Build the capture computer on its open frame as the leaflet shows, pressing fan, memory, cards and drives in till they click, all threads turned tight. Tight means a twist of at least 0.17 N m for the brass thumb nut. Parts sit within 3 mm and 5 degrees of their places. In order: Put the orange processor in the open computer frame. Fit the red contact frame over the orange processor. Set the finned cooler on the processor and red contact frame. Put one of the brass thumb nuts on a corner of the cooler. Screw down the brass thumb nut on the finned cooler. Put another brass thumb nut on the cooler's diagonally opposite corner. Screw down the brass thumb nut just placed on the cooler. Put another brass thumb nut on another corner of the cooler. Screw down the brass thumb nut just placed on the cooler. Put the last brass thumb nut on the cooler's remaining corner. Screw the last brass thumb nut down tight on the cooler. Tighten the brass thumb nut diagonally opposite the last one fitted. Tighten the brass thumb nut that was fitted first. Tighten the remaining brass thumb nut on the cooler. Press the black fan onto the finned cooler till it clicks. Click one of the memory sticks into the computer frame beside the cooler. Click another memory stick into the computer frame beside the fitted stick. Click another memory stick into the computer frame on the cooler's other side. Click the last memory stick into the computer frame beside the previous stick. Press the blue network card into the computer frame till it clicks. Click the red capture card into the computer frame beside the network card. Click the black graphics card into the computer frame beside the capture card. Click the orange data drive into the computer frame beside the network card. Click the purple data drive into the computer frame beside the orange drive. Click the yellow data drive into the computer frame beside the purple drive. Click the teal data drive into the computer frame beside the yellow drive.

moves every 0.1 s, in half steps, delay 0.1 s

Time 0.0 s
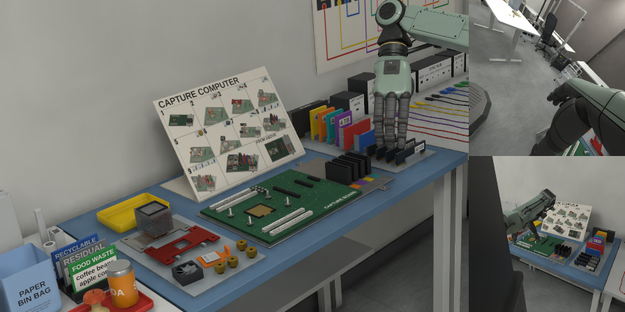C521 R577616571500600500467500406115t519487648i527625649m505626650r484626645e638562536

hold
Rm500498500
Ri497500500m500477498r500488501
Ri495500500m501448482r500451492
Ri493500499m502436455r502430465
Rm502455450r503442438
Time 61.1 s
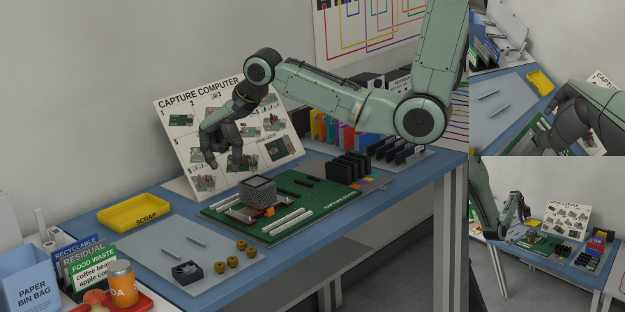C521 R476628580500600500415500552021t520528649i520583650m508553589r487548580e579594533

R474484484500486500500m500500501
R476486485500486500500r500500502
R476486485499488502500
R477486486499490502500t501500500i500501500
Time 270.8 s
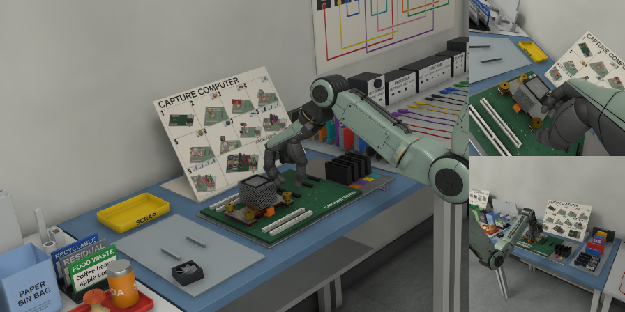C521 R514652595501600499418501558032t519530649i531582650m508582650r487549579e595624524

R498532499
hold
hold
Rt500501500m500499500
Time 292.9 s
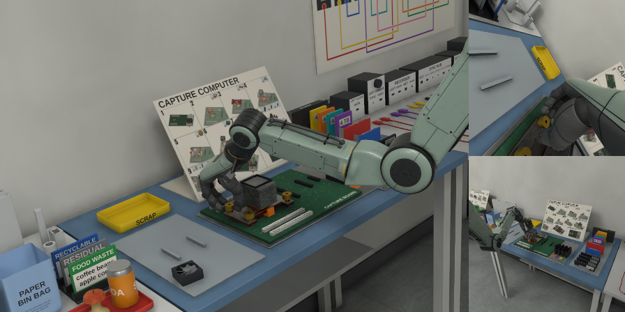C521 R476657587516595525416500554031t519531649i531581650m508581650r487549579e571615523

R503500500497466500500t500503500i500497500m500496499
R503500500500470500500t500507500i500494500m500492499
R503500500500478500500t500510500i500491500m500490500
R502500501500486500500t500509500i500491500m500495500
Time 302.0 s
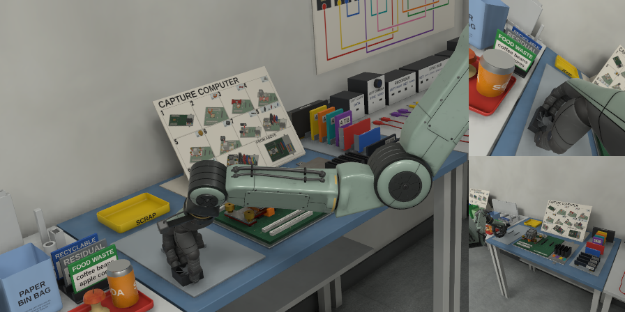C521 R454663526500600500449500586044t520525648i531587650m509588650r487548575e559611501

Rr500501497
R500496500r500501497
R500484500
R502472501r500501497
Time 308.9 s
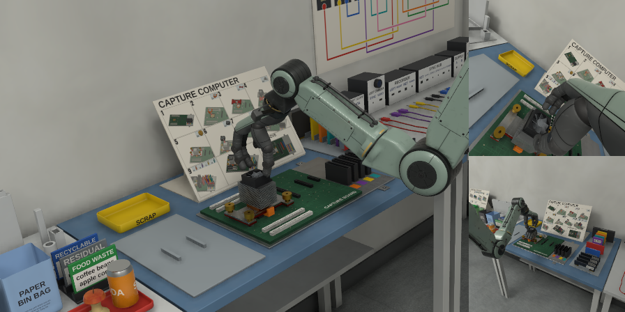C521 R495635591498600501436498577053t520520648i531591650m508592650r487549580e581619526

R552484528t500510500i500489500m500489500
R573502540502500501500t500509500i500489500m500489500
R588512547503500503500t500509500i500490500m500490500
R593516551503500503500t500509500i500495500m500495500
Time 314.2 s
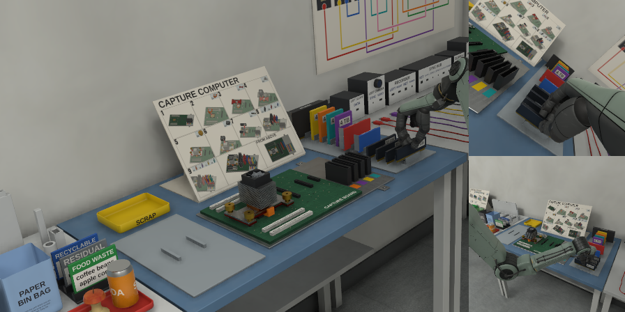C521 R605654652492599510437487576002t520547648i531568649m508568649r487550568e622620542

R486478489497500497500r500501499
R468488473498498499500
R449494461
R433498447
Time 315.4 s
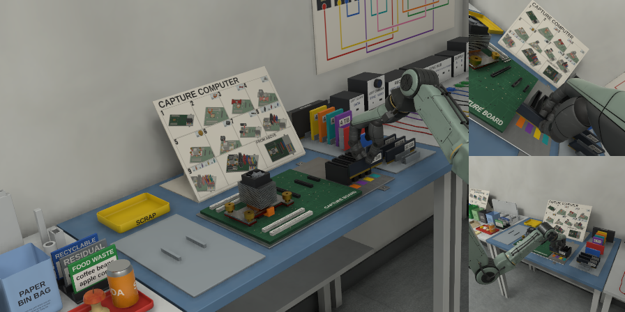C521 R565650620492599510436487576002t520547648i531568649m508568649r487551567e613628517

R420500434
R420498436
R420498436500498503500
R419498435
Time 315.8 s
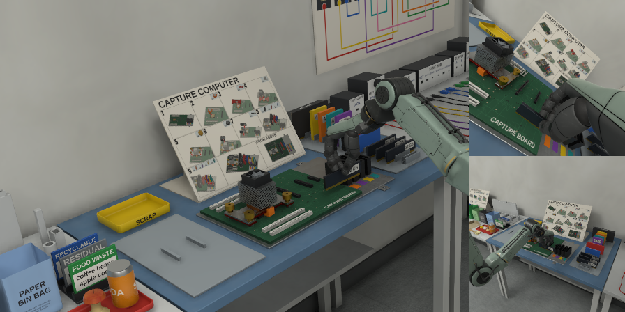C521 R547650605492599510436487576002t520547648i531568649m508568649r487551567e612629510

R420500434
R420498436502500501500
R420498436
R420498436
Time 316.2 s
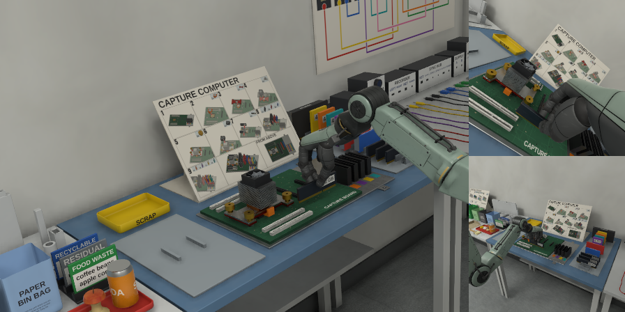C521 R529650591492599512436486576002t520547648i531568649m508568649r487551567e612629506

R422498438500498503500
R428500443
R442502451
R462510468
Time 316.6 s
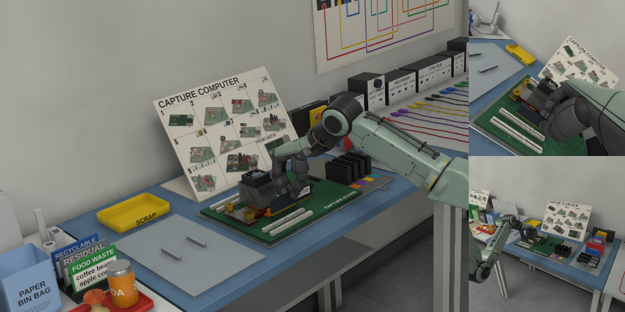C521 R513650578491599512436485575002t520547648i531568649m508568649r487551567e608629506

R480518483
R492514494
hold
R500500500
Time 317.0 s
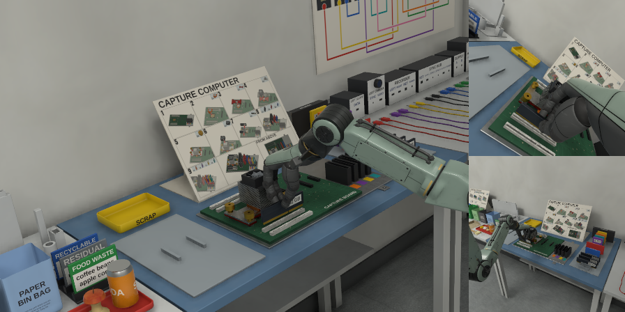C521 R508652574491599512436485575002t520547648i531568649m508568649r487551567e607628506

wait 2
R501502498502498504500
R503504500503496505500
R504506498505496504500
R504508498505496504500
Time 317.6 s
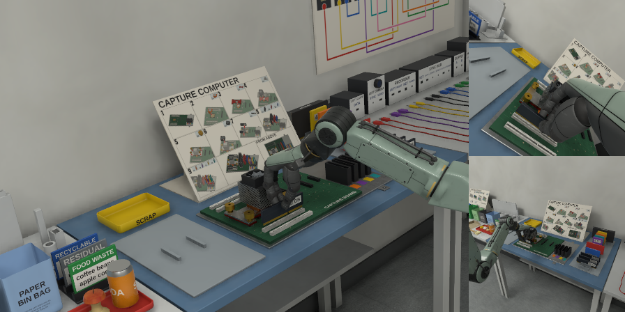C521 R509653574488598513435483574002t520547648i531568649m508568649r487551567e608629505

R503512500
R500514500
R500510500
R500508500500500500500
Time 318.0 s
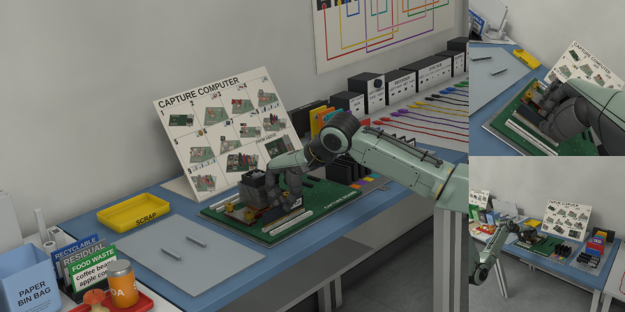C521 R509655574486598515434480573002t519547648i531568649m508568649r487551567e611629504

hold
hold
R501510498502500501500t502516494i499493497m499492496r500500501
R501512498503500503500t504529487i497486495m499486493
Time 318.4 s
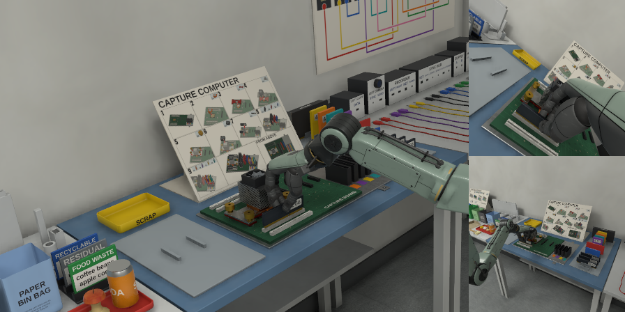C521 R509655574486598515434479572002t520547648i531568649m508568649r487551567e611629504

R501514498503500503500t506537481i496482492m499482490
R501516498503500503500t506537481i497481492
R500522500m497482490
R497528500502500501500
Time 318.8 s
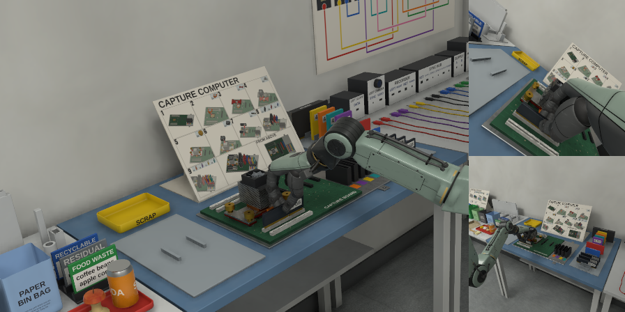C521 R509655574483597518435475572000t520548647i530568649m512567648r486551568e613629502

R497534497t505537481m498482491r500500499
R498538499500500497500
R497542500
R496542499
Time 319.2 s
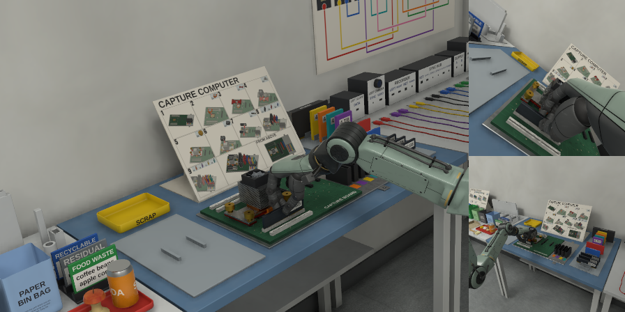C521 R509657574482596520435473571000t521549647i533568649m512568649r486551567e614629502

hold
R497542497
hold
R496542499
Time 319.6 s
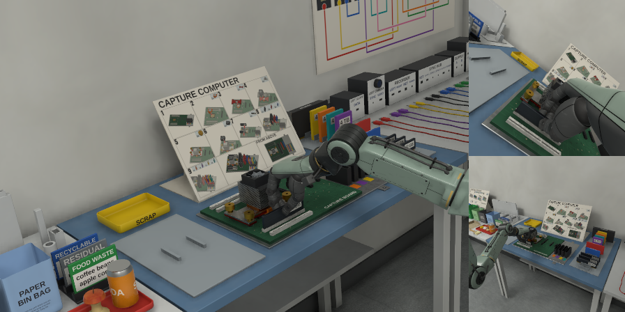C521 R509657574481596520436472571000t522550647i533569649m512568649r487551567e615629502

R496538499
R496522499
R496504499t502527487i495485494m495485492
R496500499t501510496i498495498m498495498
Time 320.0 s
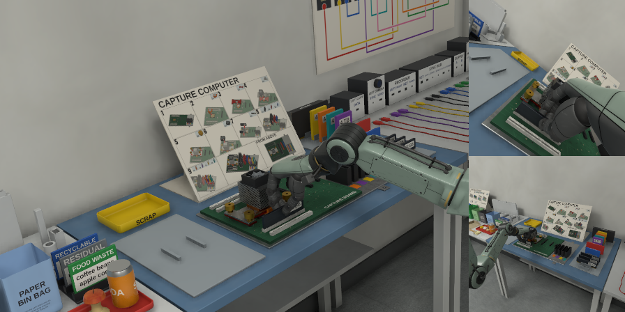C521 R509657574482597519435474572000t522549647i533569649m512568649r487551567e614629502

R496500499t500500499i501500500m501500500
R498496499t501500500i501500500m501500500
R498494499
R497490500
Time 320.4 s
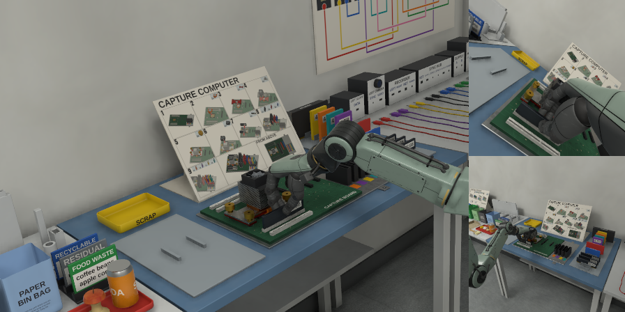C521 R509656574483597519435475572005t521546647i533570650m513570650r487551567e614629502

R498486499t501501499i500502499m500502499
R498484499
R500484500m501502499
R500490500
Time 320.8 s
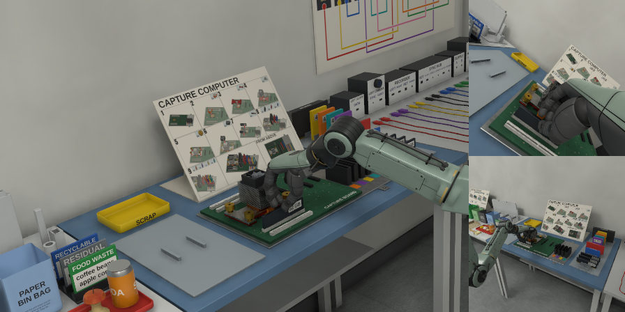C521 R509653574483597519435475571006t522546647i533572649m513571649r487551567e613629502

Rt499498501i499499501m499501501r500498504
Rt498496502i498499501m497500501r500497507
Rt498495502i498500501m496500501r500497508
R502498501t499495501i499501500m497501500r500499507
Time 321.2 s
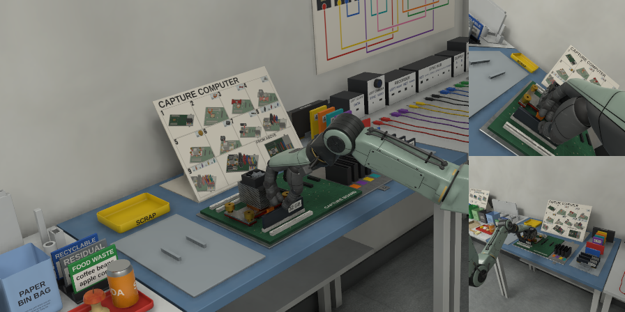C521 R509653574483597519435475572009t521544648i532571650m511572650r487549572e613629503

R506486505m498501500r500500505
R514476514t499498500r500501504
R533482530498500499500
R550492546r500500501
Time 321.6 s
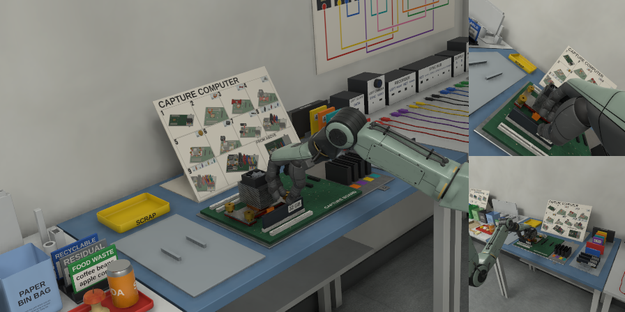C521 R511649576483597519435475572014t520540648i531572650m508573650r487549579e613629503

R565498559498502499500
R572500567
R575500570
R575500570
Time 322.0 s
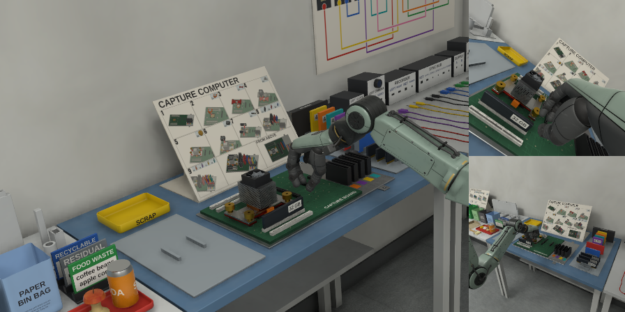C521 R526649590483597517435476572014t519540648i531572650m508573650r487548580e614629503

R576500568500502497500
R575500570
R575500570
R576498571498502499500
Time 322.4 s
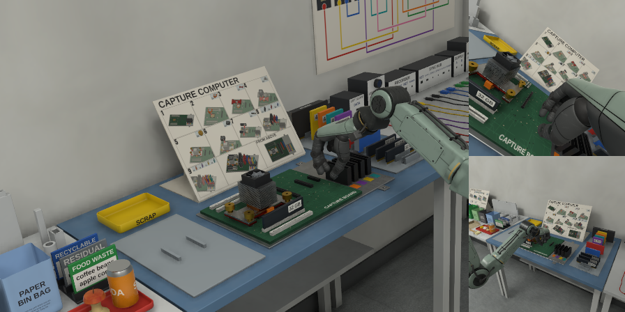C521 R542648605484597517435477573014t519540648i531572650m508573650r487548580e614629505

R576500571498504499500
R575498570
R576500568500502497500
R575500570
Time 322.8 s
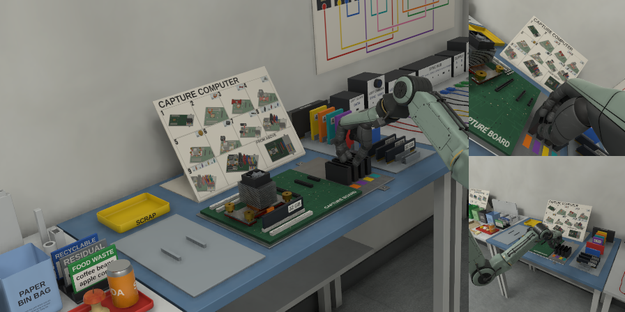C521 R559648621484597516436478574014t519540648i531572650m508573650r487548580e613628513

R573498571500502497500
R575498570
R575498570
R574498567498502499500
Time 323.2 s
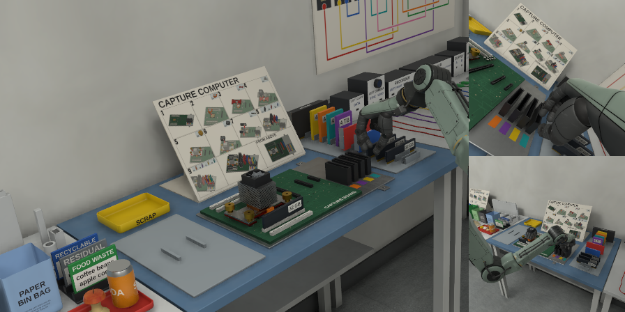C521 R576648636486598516437479574014t519540648i531572650m508573650r487548580e614626525

R576498568
R573500568500502497500
R565500562
R554500550501502498500
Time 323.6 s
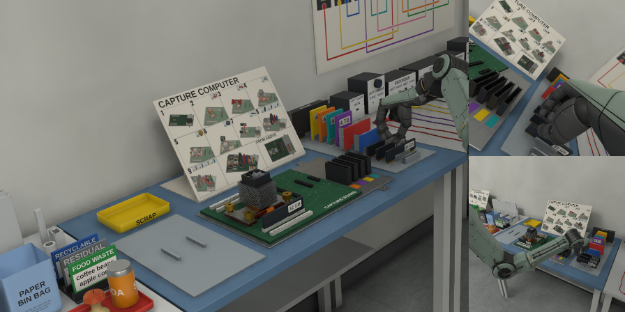C521 R592648651487598515437480575014t519540648i531572650m508573650r487548580e618622539

R537510533
R520520517
R508514506
hold
